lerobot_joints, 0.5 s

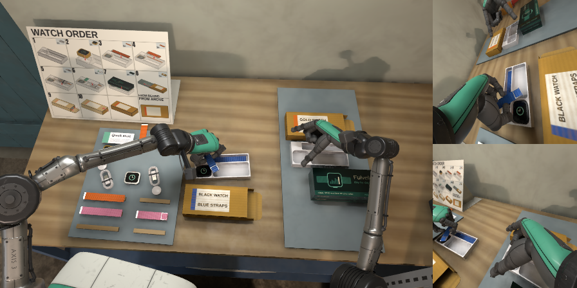R joints 69 56 -17 74 97 -85 7, 615 -351 111, -13 63 -77, 98 20 -1, 66, tips 15 -8 124, 15 101 125, 7 43 75, -10 40 66, -22 39 60. L joints 136 14 -119 84 120 -36 1, 588 -91 45, 0 -1 -100, -53 85 -1, 8, tips 17 -31 106, 18 -63 108, 7 -45 64, -10 -41 58, -22 -41 52. Torso joints 117. Base. Camera 186 -154 907, 47 4 -88, 6 -100 -2
{"right_j1.pos": 69.0, "right_j2.pos": 56.2, "right_j3.pos": -17.5, "right_j4.pos": 74.3, "right_j5.pos": 96.7, "right_j6.pos": -84.7, "right_j7.pos": 7.3, "right_grip.pos": 68, "right_thumb_x.pos": 14.6, "right_thumb_y.pos": -8.2, "right_thumb_z.pos": 124.2, "right_index_x.pos": 14.8, "right_index_y.pos": 101.2, "right_index_z.pos": 125.2, "right_middle_x.pos": 6.5, "right_middle_y.pos": 43.4, "right_middle_z.pos": 74.7, "right_ring_x.pos": -9.7, "right_ring_y.pos": 39.8, "right_ring_z.pos": 66.4, "right_little_x.pos": -21.5, "right_little_y.pos": 39.2, "right_little_z.pos": 59.5, "left_j1.pos": 135.9, "left_j2.pos": 13.8, "left_j3.pos": -119.5, "left_j4.pos": 84.5, "left_j5.pos": 120.3, "left_j6.pos": -35.8, "left_j7.pos": 0.9, "left_grip.pos": 9, "left_thumb_x.pos": 17.4, "left_thumb_y.pos": -30.6, "left_thumb_z.pos": 106.2, "left_index_x.pos": 17.7, "left_index_y.pos": -63.0, "left_index_z.pos": 107.6, "left_middle_x.pos": 6.6, "left_middle_y.pos": -44.9, "left_middle_z.pos": 64.4, "left_ring_x.pos": -10.4, "left_ring_y.pos": -41.5, "left_ring_z.pos": 57.5, "left_little_x.pos": -21.8, "left_little_y.pos": -41.4, "left_little_z.pos": 52.0, "t1.pos": 116.8, "forward.pos": 0.0, "left.pos": 0.0, "turn_left.pos": 0.0}

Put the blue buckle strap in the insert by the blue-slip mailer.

{"right_j1.pos": 69.1, "right_j2.pos": 56.2, "right_j3.pos": -17.4, "right_j4.pos": 74.5, "right_j5.pos": 96.8, "right_j6.pos": -84.8, "right_j7.pos": 7.4, "right_grip.pos": 68, "right_thumb_x.pos": 14.6, "right_thumb_y.pos": -8.2, "right_thumb_z.pos": 124.4, "right_index_x.pos": 14.8, "right_index_y.pos": 101.4, "right_index_z.pos": 125.3, "right_middle_x.pos": 6.5, "right_middle_y.pos": 43.3, "right_middle_z.pos": 74.8, "right_ring_x.pos": -9.8, "right_ring_y.pos": 39.8, "right_ring_z.pos": 66.5, "right_little_x.pos": -21.1, "right_little_y.pos": 39.2, "right_little_z.pos": 59.3, "left_j1.pos": 138.8, "left_j2.pos": 7.6, "left_j3.pos": -120.6, "left_j4.pos": 85.7, "left_j5.pos": 98.9, "left_j6.pos": -39.0, "left_j7.pos": 42.5, "left_grip.pos": 0, "left_thumb_x.pos": 17.4, "left_thumb_y.pos": -32.7, "left_thumb_z.pos": 104.8, "left_index_x.pos": 18.7, "left_index_y.pos": -59.3, "left_index_z.pos": 106.2, "left_middle_x.pos": 6.6, "left_middle_y.pos": -45.0, "left_middle_z.pos": 64.4, "left_ring_x.pos": -10.6, "left_ring_y.pos": -41.6, "left_ring_z.pos": 57.4, "left_little_x.pos": -21.3, "left_little_y.pos": -41.0, "left_little_z.pos": 52.2, "t1.pos": 116.4, "forward.pos": 0.0, "left.pos": 0.1, "turn_left.pos": 0.0}
